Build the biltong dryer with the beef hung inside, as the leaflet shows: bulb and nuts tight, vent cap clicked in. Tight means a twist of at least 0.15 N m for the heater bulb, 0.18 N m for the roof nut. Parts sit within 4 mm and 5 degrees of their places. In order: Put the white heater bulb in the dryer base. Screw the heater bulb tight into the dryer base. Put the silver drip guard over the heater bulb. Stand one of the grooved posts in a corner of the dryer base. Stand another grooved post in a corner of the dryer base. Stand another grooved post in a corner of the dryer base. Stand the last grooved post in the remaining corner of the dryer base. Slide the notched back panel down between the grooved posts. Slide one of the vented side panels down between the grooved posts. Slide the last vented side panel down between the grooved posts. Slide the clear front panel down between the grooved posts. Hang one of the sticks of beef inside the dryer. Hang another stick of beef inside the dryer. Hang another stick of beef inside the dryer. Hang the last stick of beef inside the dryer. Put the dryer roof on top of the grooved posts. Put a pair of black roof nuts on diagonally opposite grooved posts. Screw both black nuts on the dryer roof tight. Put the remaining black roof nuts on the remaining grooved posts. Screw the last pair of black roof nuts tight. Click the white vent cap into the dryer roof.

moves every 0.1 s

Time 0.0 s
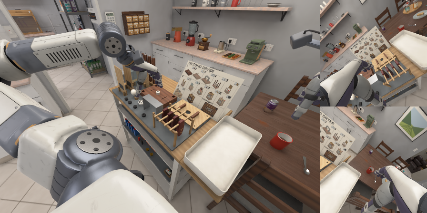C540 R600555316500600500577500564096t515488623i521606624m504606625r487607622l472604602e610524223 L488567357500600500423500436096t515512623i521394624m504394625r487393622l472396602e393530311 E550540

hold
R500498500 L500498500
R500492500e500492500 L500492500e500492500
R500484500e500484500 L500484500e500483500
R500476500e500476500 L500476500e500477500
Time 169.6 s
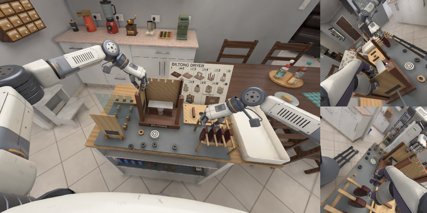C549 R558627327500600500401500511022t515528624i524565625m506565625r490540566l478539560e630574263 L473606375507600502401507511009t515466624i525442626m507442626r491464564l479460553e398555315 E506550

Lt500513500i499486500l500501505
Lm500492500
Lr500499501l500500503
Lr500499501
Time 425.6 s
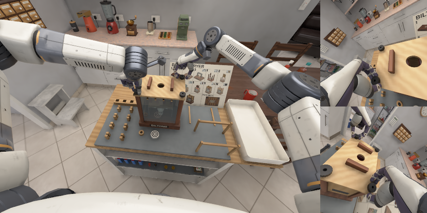C549 R529596386500600500405500532034t515522624i524571625m506571625r491540566l479539559e588557309 L471596358499600499549500413019t521471624i524437626m506438625r491466565l479461554e407524314 E506550

hold
hold
L501499500500503500500
L501500501500513500500
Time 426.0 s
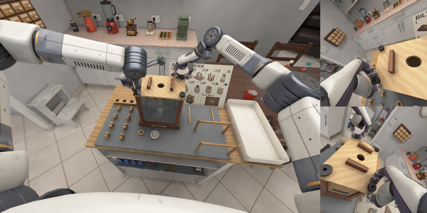C549 R529596386500600500405500532034t515522624i524571625m506571625r491540566l479539559e588557309 L471596357499600499548500412018t521471624i524437626m506438625r491466565l479461554e406524314 E506550

L501500501500525500500
L500500500500532500500e473504485
L501500500500533500500r500501502
L501499500500522500500t493476491m500507497
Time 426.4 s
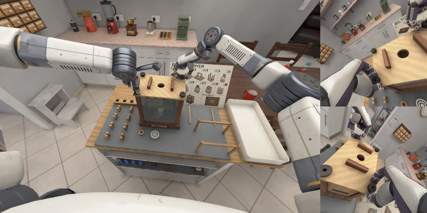C549 R529596386500600500405500532034t515522624i524571625m506571625r491540566l479539559e588557309 L471596358499600500515500401016t526470624i524436626m506440624r491466566l479461554e398525310 E506550

Lt490477491i498515495m500505497
L503500500500503500500t488478492m501504498
Lm501503498
L502500500t487478492
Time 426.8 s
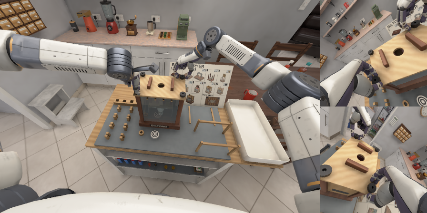C549 R529596386500600500405500532034t515522624i524571625m506571625r491540566l479539559e588557309 L470596358499600500506500400016t526469624i524435626m506441624r491467567l479461554e395526308 E506550

hold
Rt500487501i499513501m500513500 Lt495489497i499508498m500502499
Rt500486501i499515501m500515500 Lt501500500i500501500m500501500
Ri500512500 Lt500502500i500498500m500498500
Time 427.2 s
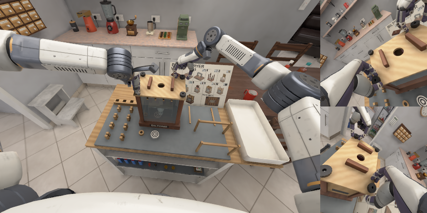C549 R529596386500600500405500532053t514513625i524581626m506581626r491540566l479539559e588557309 L471596358499600500506500400017t527470624i524435626m505440624r491467567l479461554e395526308 E506550

Lt499504500i500496500m500496500
Rm500501500 Lt495510500i500490499m500488500r500498500l500500501
Lt491510500i500492499m501487500r500496500l500500503
L500500500t491506500i500495500m501489501r500496500l500500504
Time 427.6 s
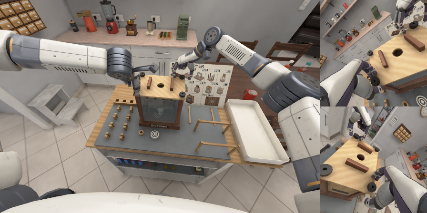C549 R529596386500600500405500532062t514508625i524586625m506586625r491540566l479539559e588557308 L471596358499600500505500400036t523479624i524427625m505430624r491465567l479461556e395526308 E506550

Lt493501500i499500500m501496501r499496499
Lm500500501r499497499l500500502
hold
R500494500 L500495500t499500500m500501500
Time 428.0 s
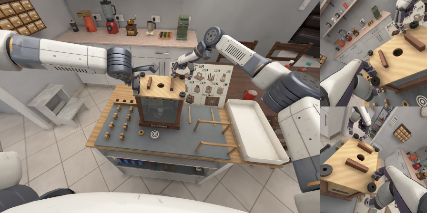C549 R529596386500600500405500532062t514508625i524586625m506586625r491540566l479539559e588557308 L471596358499600500505500400039t516480624i523426625m506426625r490461566l479461559e395526308 E506550

R500485500 L500486500r500499500
R498474497 L494476501500501499500t499500500
R493468490501499500500 L482470502500504499500
R485472478502498499500e511485495 L467474505500508500500e469500473
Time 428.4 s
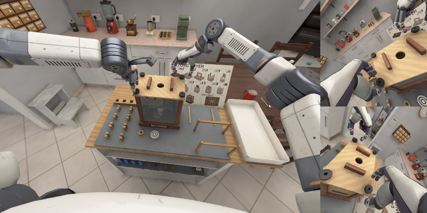C550 R528588384500600500405500532062t514508625i524586625m506586625r491540566l479539559e588553308 L468588358499600500503500400039t515480624i523426625m506426625r490460566l479461559e391524305 E506550

R475484464502496499500e517491492 L454484507500511500500e461508466
R469495454502495499500e519496491 L446493508500513500500e458515461
R467500451502494500500e516500492 L444497508500513499500
R467501451502494500500e513499493 L446497509500513499500
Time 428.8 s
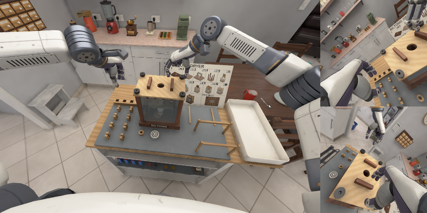C549 R517584369501600504403500526062t514508625i524586625m506586625r491540566l479539559e595551305 L449584361500600500487500401039t515480624i523426625m506426625r490460566l479461559e377529291 E506550

R467501452502495500500 L450497509500512500500
R467501452502495500500 L458497507500510500500
R467501451502495499500 L469499505500508500500
R467502452502494499500e496496502 L482499503501505500500
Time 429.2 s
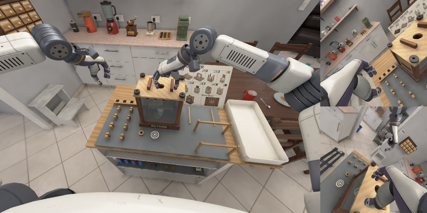C549 R505586351501600507402500520062t514508625i524586625m506586625r491540566l479539559e597551304 L433584364500600499474500403039t515480624i523426625m506426625r490460566l479461559e368536281 E506550

R467506451502494500500e494495503 L492500502
R471516456501495500500
R475529462501496500500
R483543474501497500500
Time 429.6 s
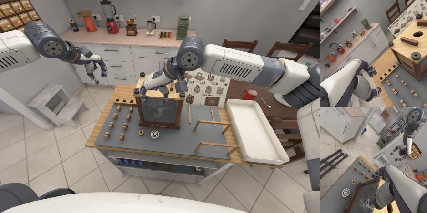C549 R493590334502599510401500513062t514508625i524586625m506586625r491540566l479539559e594550306 L431583364500600500472500404039t515480624i523426625m506426625r490460566l479461559e368537280 E506550

R490553485
R496557495e499529499
R499558499e499528498
R501558501 L500500500
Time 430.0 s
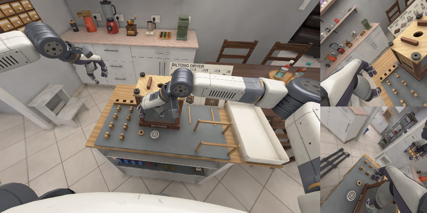C549 R490611330501599510401500512062t515508625i524586625m506586625r491540566l479539559e593561306 L431583364500600500472500404039t515480624i523426625m506426625r490460566l479461559e368537279 E506550

R501559502
R501559505
R501558509
R501556512e492527496
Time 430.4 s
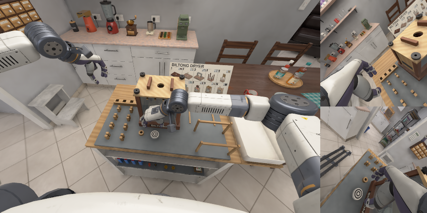C549 R490634332501599510401500511062t515508625i524586625m506586625r491540566l479539559e592573304 L431583364500600500472500404039t515480624i523426625m506426625r490460566l479461559e368537279 E506550

R502552513e490524497
R502543512e492519497
R501533509
R500519506
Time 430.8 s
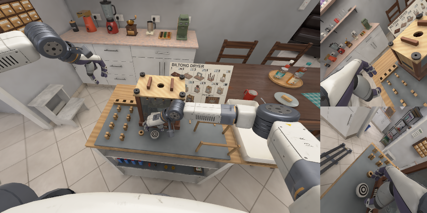C549 R491651336501599510401500511062t515508625i524586625m506586625r491540566l479539559e588581303 L431583364500600500472500404039t515480624i523426625m506426625r490460566l479461559e368537279 E506550

hold
hold
hold
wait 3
R500499499 L500499499
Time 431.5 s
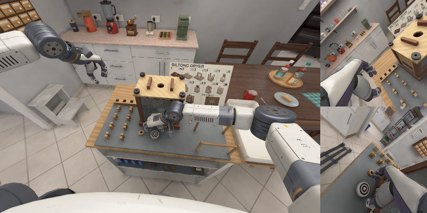C549 R491653337501599511401500511062t515508625i524586625m506586625r491540566l479539559e588582303 L431583364500600500472500404039t515480624i523426625m506426625r490460566l479461559e368537279 E506550

hold
hold
hold
hold
R500508499
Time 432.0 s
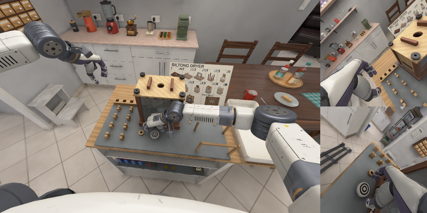C549 R491653336501599511401500511062t515508625i524586625m506586625r491540566l479539559e588582303 L431583364500600500472500404039t515480624i523426625m506426625r490460566l479461559e367537279 E506550

R499516498
R499523497
R499523499
R500520499
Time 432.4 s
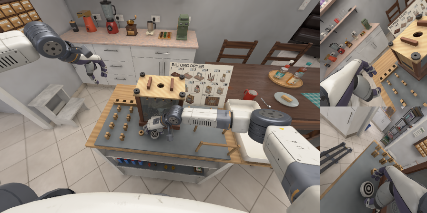C549 R491660336501599510401500511062t515508625i524586625m506586625r491540566l479539559e586586301 L431583364500600500472500404039t515480624i523426625m506426625r490460566l479461559e367537279 E506550

R500515500
R500509500
hold
hold
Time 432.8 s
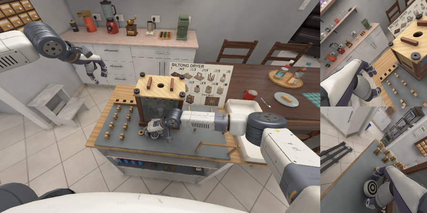C549 R491664336501599511401500511062t515508625i524586625m506586625r491540566l479539559e585589301 L431583364500600500472500404039t515480624i523426625m506426625r490460566l479461559e367537279 E506550

hold
Rt500503500i500495500m500495500
hold
Ri500495500m500495500
Rt500503500i500495500m500495500
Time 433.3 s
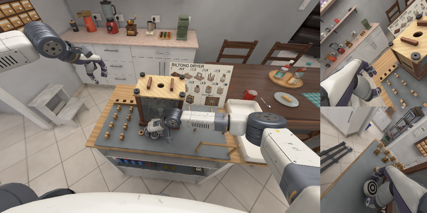C549 R491664336501599511401500511055t515511625i524580625m506580626r491540566l479539559e585589301 L431583364500600500472500404039t515480624i523426625m506426625r490460566l479461559e367537279 E506550

Ri500495500m500495500
Ri500495500m500495500
Rt500503500i500495500m500495500
Rt500504500i500495500m500495500
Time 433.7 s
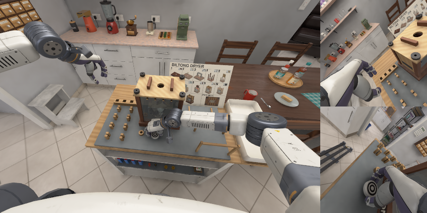C549 R491664336501599511401500511046t515513625i524574626m506574626r491540566l479539559e585589301 L431583364500600500472500404039t515480624i523426625m506426625r490460566l479461559e368537279 E506550

Ri500495500m500495500
Rt501505499i499498499m500497499
Rt501518497i499493498m500493497r500500497l500500498
Rt502529493i498488497m500488495
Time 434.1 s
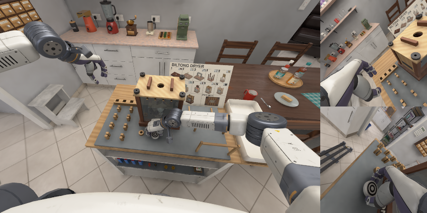C549 R491664336501599511401500511043t515515625i524573625m506573625r491540565l479539558e585589301 L431583364500600500472500404039t515480624i523426625m506426625r490460566l479461559e368537279 E506550

Rt502531492i498485497m500486495l501500497
Rt502531492i498484496m500484495r499500497
R500494500i498483496l501501498
R500484500r500500497l500500498
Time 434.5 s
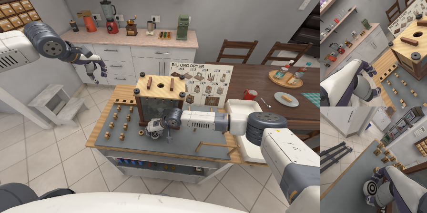C549 R491663336501599511401500511041t515516624i524572625m506572625r490540562l479540556e586588301 L431583364500600500472500404039t515480624i523426625m506426625r490460566l479461559e368537279 E506550

R500471499r500500497l500500498
R500460497e509478506
R499451493r500501497l500501498e510472507
R499446489
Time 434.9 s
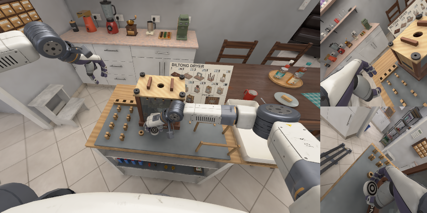C549 R490647334501599511401500511041t515516624i524572625m506572625r490541558l478540553e589581303 L431583364500600500472500404039t515480624i523426625m506426625r490460566l479461559e367537279 E506550

R499444488
R498441489r500501498l500501498
R499441491
R499442494e503466506
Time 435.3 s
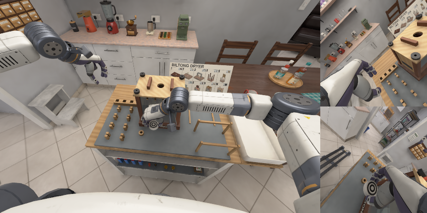C549 R490625330501599511401500512041t515516624i524572625m506572625r490542556l478541551e593570304 L431583364500600500472500404039t515480624i523426625m506426625r490460566l479461559e367537279 E506550

R499441497r499502499
R499440500
R500441500
R500441502499501500500
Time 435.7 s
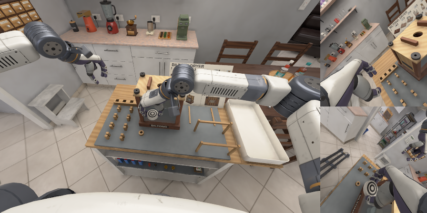C549 R490602330501599511401500512041t515516624i524572625m506572625r490543556l478542551e593558306 L431583364500600500472500404039t515480624i523426625m506426625r490460566l479461559e368537279 E506550

R501447505499505500500 L500500500
R502455512500512500500e499469500
R503468517500518499500
R504478520500521499500
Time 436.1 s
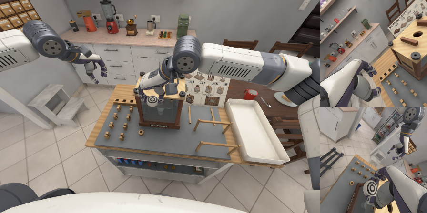C549 R491585334503599510404500528041t515516624i524572625m506572625r490543556l478542551e593546306 L431582364500600500472500404039t515480624i523426625m506426625r490460566l479461559e367537279 E506550

R504487520500521500500
R504493519500520500500
R504496519500520500500
R504498520500521500500
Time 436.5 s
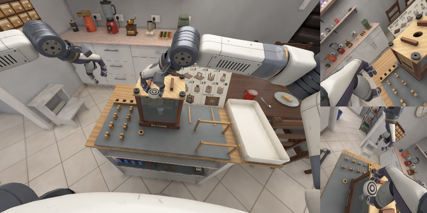C549 R492582342506599508415500553041t515516624i524572625m506572625r490543556l478542551e591541306 L431582364500600500472500404039t515480624i523426625m506426625r490460566l479461559e367537279 E506550

R504499522500523500500
R504499524501526500500
R505499527501529500500
R506500530500532500500t501531492i499484496e481489506
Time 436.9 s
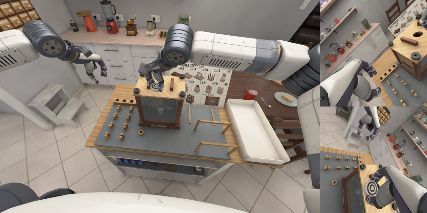C549 R495582351508599506439500580041t515516624i524572625m506572625r490543556l478542551e587538308 L431582364500600500472500404039t515480624i523426625m506426625r490460566l479461559e368537279 E506550

R506500532500533500500
R506500533500534499500
R506501531501533499500
R506500530501532499500
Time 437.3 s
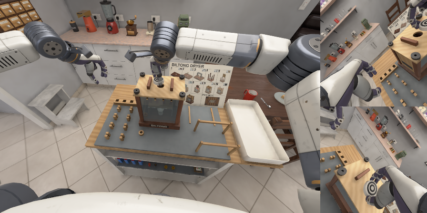C549 R497583363510599502480501598041t514516624i525572625m507572625r490543556l478542551e578536311 L431583364500600500472500404039t515480624i523426625m506426625r490460566l479461559e368537279 E506550

R505502526501528500500
R505504523500524500500e475498505
R504510516500517500500 L500500500
R502514509500510499500
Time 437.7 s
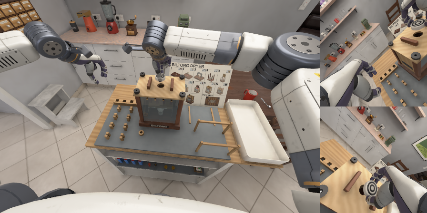C549 R499585371510599499509501600041t514516624i525572625m507572625r490543556l478542551e569536312 L431583364500600500472500404039t515480624i523426625m506426625r490460566l479461559e368537279 E506550

R500514503
hold
R501502501501500500500
R500500500
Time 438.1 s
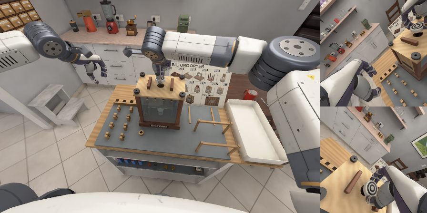C549 R499588372511599499511500599041t514516624i525572625m507572625r490543556l478542551e568538313 L431583364500600500472500404039t515480624i523426625m506426625r490460566l479461559e367537279 E506550

Rt503531492
R500501499
R500507500
R501513500
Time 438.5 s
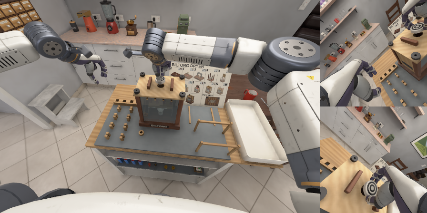C549 R499589372511599499511500599041t514516624i525572625m507572625r490543556l478542551e568538313 L431583364500600500472500404039t515480624i523426625m506426625r490460566l479461559e368537279 E506550

R501516500
R501514500
R500510500
R500508500
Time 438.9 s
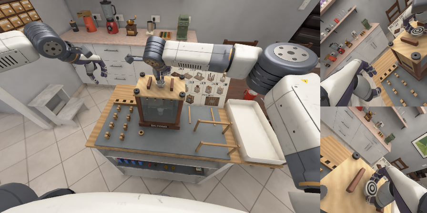C549 R499594372511599499511500599041t514516624i525572625m507572625r490543556l478542551e568541313 L431583364500600500472500404039t515480624i523426625m506426625r490460566l479461559e367537279 E506550

R500507500t504531492
R500507500
R500507500
R499507499
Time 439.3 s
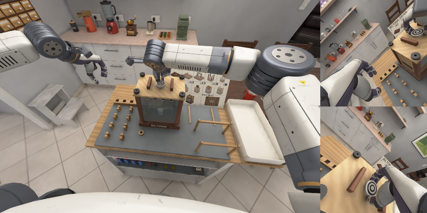C549 R499596372511599499511499599041t515516624i525572625m507572625r490543556l478542551e568542314 L431583364500600500472500404039t515480624i523426625m506426625r490460566l479461559e367537279 E506550

R499509499
R499511500499500500500
R499511500
hold
hold
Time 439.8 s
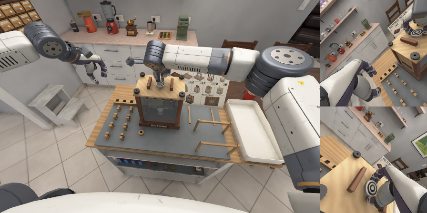C549 R499597373510599500511499599041t514516624i525572625m507572625r490543556l478542551e568543314 L431582364500600501472500404039t515480624i523426625m506426625r490460566l479461559e367537280 E506550

R499507499e499498500
R499503499
R499500499
R499497499
